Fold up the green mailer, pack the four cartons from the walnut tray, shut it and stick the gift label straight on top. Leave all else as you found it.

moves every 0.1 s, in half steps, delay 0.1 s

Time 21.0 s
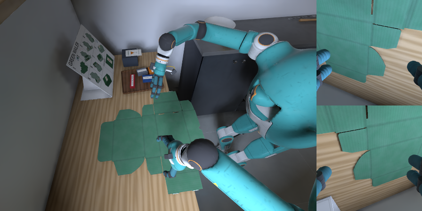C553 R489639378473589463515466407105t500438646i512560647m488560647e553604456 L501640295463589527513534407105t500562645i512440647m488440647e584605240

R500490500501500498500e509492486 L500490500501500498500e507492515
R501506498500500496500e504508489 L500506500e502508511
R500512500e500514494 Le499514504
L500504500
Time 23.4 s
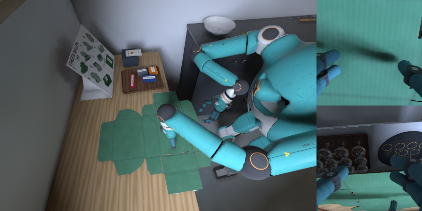C553 R558681362444582492514500401058t500462645i512537646m488537646e552629430 L513672327515599505515503401079t500549646i512452647m488452647e565614281

R470558495499500521500
R465534496498500512500
R468512494
R480502497
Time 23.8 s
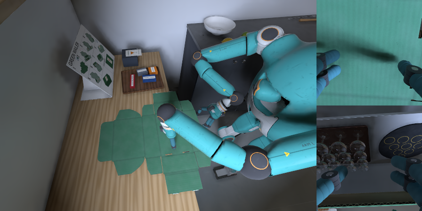C553 R551689361436576491514500401058t500462645i512537646m488537646e554632431 L513672327515599505515503401079t500549646i512452647m488452647e565614281

R494500500
hold
hold
L500502500
L500506500
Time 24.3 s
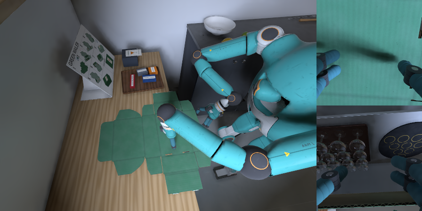C553 R551689361436576491514500401058t500462645i512537646m488537646e554632431 L513672327515599505515503401079t500549646i512452647m488452647e565614281

L500512500
L500514500
L500514500
L500514500
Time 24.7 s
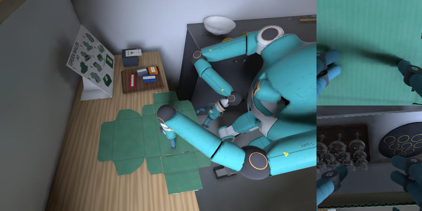C553 R551689361436576491514500401058t500462645i512537646m488537646e554632431 L513674327515599505515503401079t500549646i512452647m488452647e565615281

L500518500
hold
Lt500499500
hold
Lt500498500
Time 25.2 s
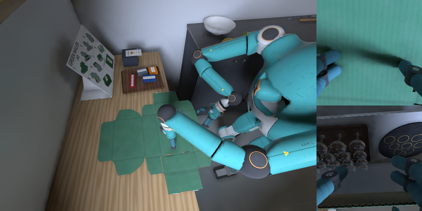C553 R551689361436576491514500401058t500462645i512537646m488537646e554632431 L513675327514599504515502401080t500550645i512452647m488453646e565615282

R498492499 L501518498
R500470500501500496500 L501522498
R502446501502498490500 L501526498
R498438499501498485500e481454506 L501528498
